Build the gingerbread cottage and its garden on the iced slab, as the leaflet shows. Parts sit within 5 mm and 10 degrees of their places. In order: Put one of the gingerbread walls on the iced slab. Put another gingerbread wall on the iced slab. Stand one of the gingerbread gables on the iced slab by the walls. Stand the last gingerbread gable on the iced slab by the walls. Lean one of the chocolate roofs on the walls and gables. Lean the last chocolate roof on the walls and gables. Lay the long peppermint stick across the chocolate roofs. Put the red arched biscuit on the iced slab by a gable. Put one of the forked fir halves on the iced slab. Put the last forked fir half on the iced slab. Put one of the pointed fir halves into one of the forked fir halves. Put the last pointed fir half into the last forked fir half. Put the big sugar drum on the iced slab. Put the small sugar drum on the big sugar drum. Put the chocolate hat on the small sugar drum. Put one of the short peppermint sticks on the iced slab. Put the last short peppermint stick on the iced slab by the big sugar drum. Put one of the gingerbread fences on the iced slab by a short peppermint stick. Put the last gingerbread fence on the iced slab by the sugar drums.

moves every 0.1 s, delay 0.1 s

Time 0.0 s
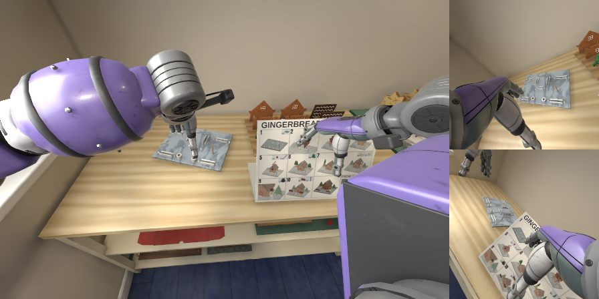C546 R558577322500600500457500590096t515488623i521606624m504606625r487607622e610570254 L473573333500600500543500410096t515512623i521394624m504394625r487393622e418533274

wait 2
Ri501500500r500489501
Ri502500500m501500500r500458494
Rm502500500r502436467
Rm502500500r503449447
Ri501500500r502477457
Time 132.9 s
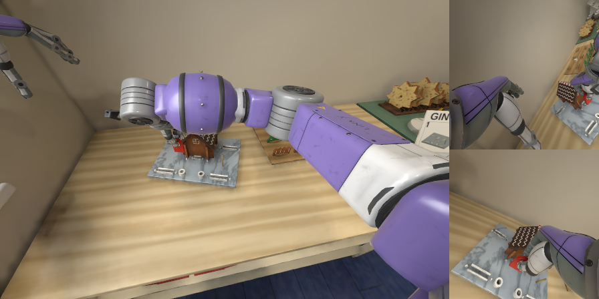C546 R457587345500600500516500599000t515538624i516556625m507545563r490543555e529545321 L404533341511597524461526412096t515512623i521394624m504394625r487393622e394535249

R470535496
R482539498501499501500
R493534500
R498525500
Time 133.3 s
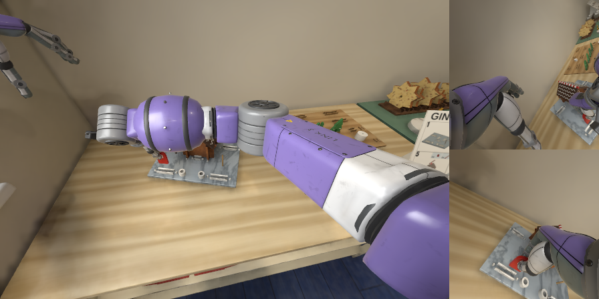C546 R444599343501600499514500599000t515538624i516556625m507545563r490543555e516550315 L404533341511597524461526412096t515512623i521394624m504394625r487393622e394535249

R500514500
hold
hold
R501500500
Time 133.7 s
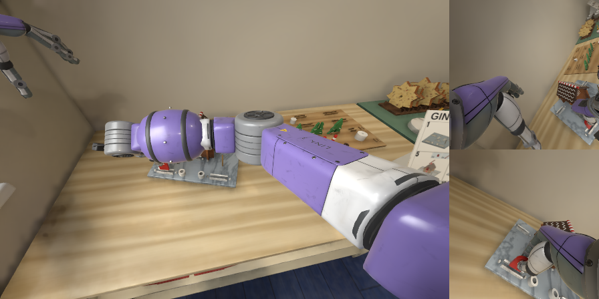C546 R443607343500600500513500599000t515538624i516556625m507545563r490543555e515554314 L404533341511597524461526412096t515512623i521394624m504394625r487393622e394535249

hold
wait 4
R501500500
hold
Rt502511496i501491497
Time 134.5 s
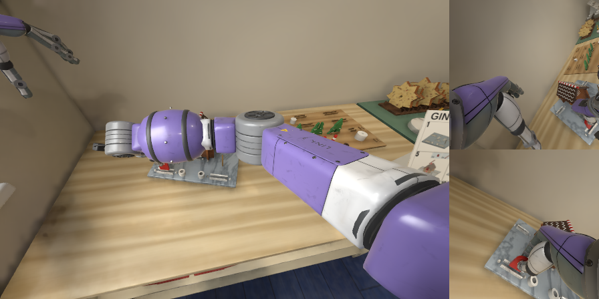C546 R443607343500600500513500599000t515538624i516556625m507545563r490543555e516554314 L404533341511597524461526412096t515512623i521394624m504394625r487393622e394535249

hold
hold
R500501500500501501500
R500501499500502501500
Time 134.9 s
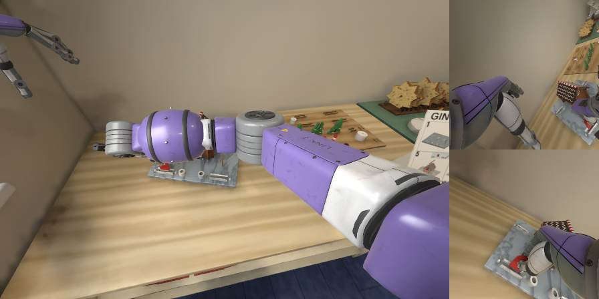C546 R443608343500600500513500599000t515539624i516557625m507545563r490543555e516554314 L404533341511597524461526412096t515512623i521394624m504394625r487393622e394535249

R500501499500503502500
R499501499
R500504500500501501500
R500507500
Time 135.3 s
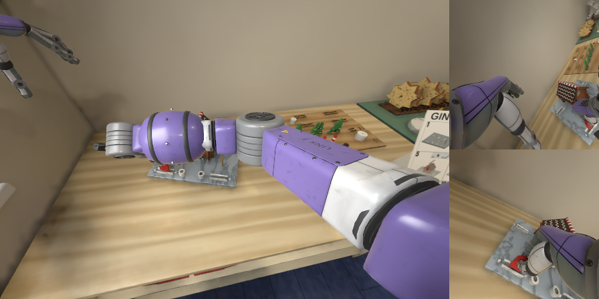C546 R443608343498600500517500599000t515539624i516557625m507545563r490543555e516555314 L404533341511597524461526412096t515512623i521394624m504394625r487393622e394535249

R500509500
R500509500
hold
hold
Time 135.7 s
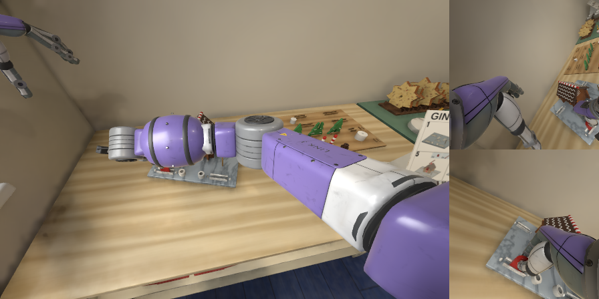C546 R443611343497600500517500599000t515539624i516557625m507545563r490543555e516556313 L404533341511597524461526412096t515512623i521394624m504394625r487393622e394535249

hold
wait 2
R500501500
R500502500t501508497i501492497
Rt500503499i500497499
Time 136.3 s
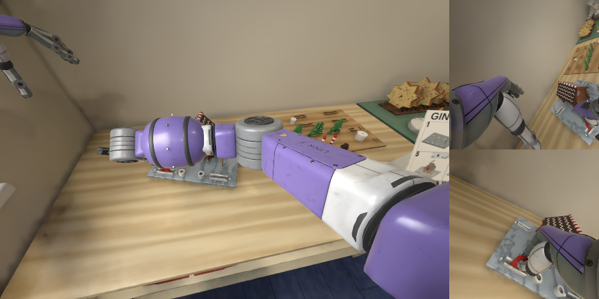C546 R443612343497600500517500599000t515539624i516557625m507545563r490543555e516557313 L404533341511597524461526412096t515512623i521394624m504394625r487393622e394535249

Rt500499500i500501500
Rt500499500i500502500
Rt500498500i500502500
Rt500498500i499502500
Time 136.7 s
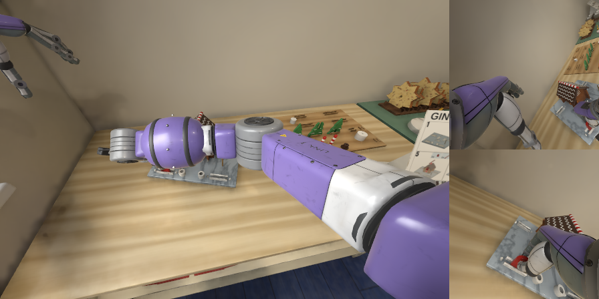C546 R443612343497600500517500599000t515537624i516558625m507545563r490543555e516557313 L404533341511597524461526412096t515512623i521394624m504394625r487393622e394535249

Rt500494500i499505500m500500502r500499502
Rt500494500m500500504r500499505
Rm500500505r500499506
Rm500499507r500499505
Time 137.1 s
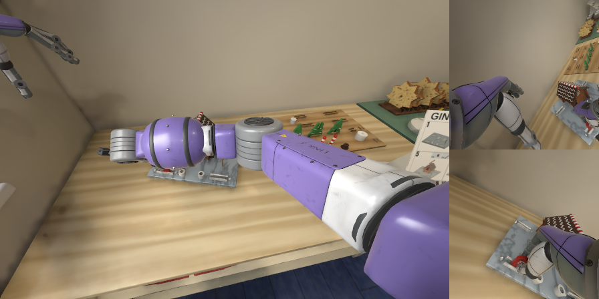C546 R443612343497600500517500599006t515532624i515563625m507545565r490542557e516557313 L404533341511597524461526412096t515512623i521394624m504394625r487393622e394535249

R500498500r500499505
R500489500m499501503r500499504e500492503
R499480500t500496500i500503500m499500502r500499503e500487505
R499476500503496497500t500491500i500508500m500500502
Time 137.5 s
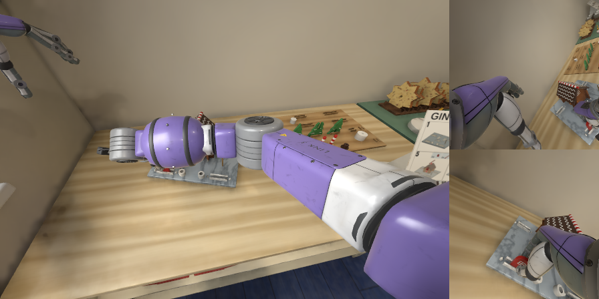C546 R443612343497600500517500599008t515531624i515564625m507544571r490541563e516556313 L404533341511597524461526412096t515512623i521394624m504394625r487393622e394535249

R499478499505492493500t500486500i500513500r500500501
R499485499506489491500t500487500i500512500m500500502
R499494498507488490500
R499498498508487489500
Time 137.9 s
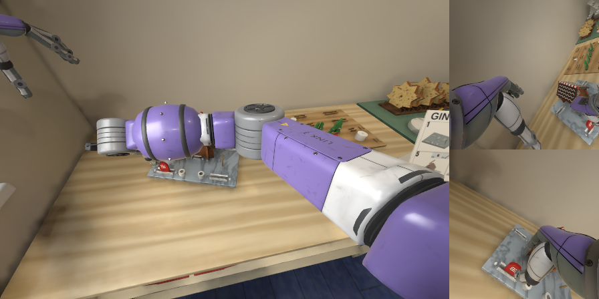C546 R443602343503600505509494599024t515520624i515574625m507544573r490540566e515550315 L404533341511597524461526412096t515512623i521394624m504394625r487393622e394535249

R498499498508487489500
R498500498508486489500
R499500498508486489500
R499500498507487489500e497492500
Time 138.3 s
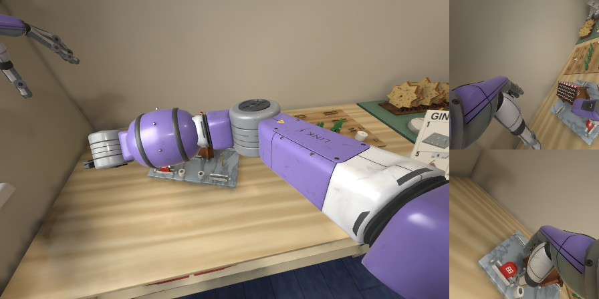C546 R443601342518596521485482597032t515514624i515579625m506544574r490540566e513548315 L404533341511597524461526412096t515512623i521394624m504394625r487393622e394535249

R499500498507487489500
R499500498508487489500
R499501497508487490500m500499500
R499500497507487490500
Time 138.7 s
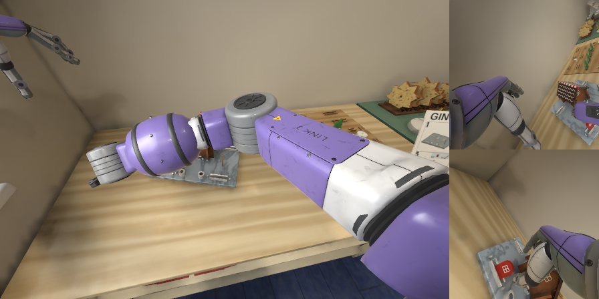C546 R443601342528589536463475590032t515514624i515579625m506544574r490540566e512546315 L404533341511597524461526412096t515512623i521394624m504394625r487393622e394535249

R500500498508487489500
R500500498508487489500
R500501498507487489500e499492501
R500501498507487489500
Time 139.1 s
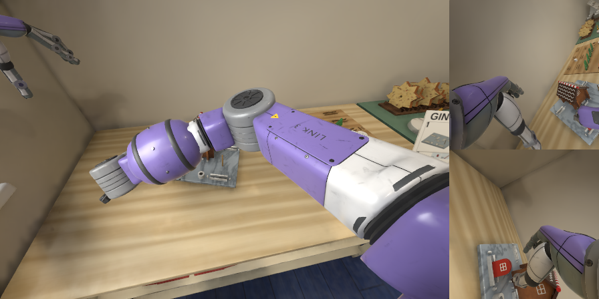C546 R443601342533579551443473578032t515514624i515579625m506543574r490540566e511544315 L404533341511597524461526412096t515512623i521394624m504394625r487393622e394535249

R500500498508487490500
R500501498508487490500
R501501498507487489500
R501501498507487489500
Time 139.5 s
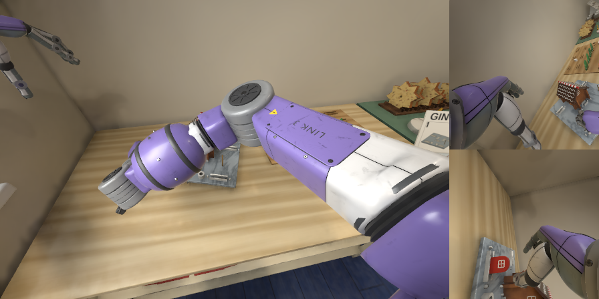C546 R443601342532567566425475562032t515514624i515579625m506543574r490540566e511541315 L404533341511597524461526412096t515512623i521394624m504394625r487393622e394535249

R501501498508487489500e507502503
R501501498508487489500e511506504
R501501498507486489500e512508504
R501500499507486490500e512506504
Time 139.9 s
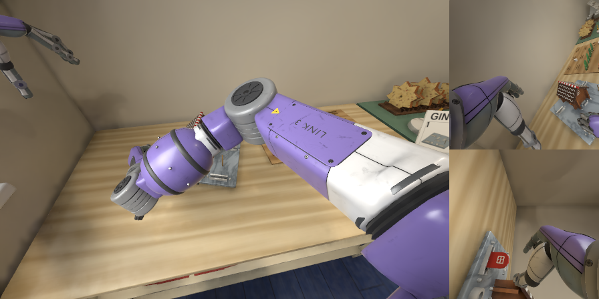C546 R443600341528554579412483543032t515514624i515579625m506543574r490540566e513541316 L404533341511597524461526412096t515512623i521394624m504394625r487393622e394535249

R501501499508487490500e512506503
R502502499508488490500e511506503
R501503499507488490500e512507503
R501505499505490492500
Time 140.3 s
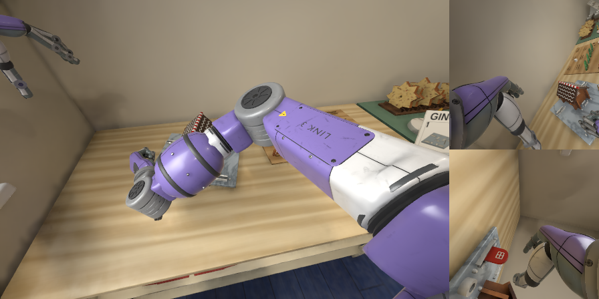C546 R443600341519541589403493524032t515514624i515579625m506543574r490540566e518544318 L404533341511597524461526412096t515512623i521394624m504394625r487393622e394535249

R501505500504493495500e508506501
R501505500
hold
R499500500
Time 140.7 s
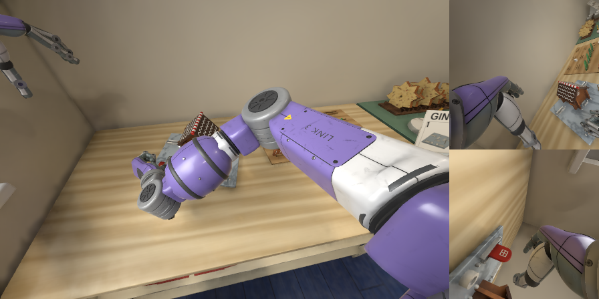C546 R444602341513534593401500513032t515514624i515579625m506543574r490540566e521546318 L404533341511597524461526412096t515512623i521394624m504394625r487393622e394535249

hold
hold
hold
R499507500e502511498
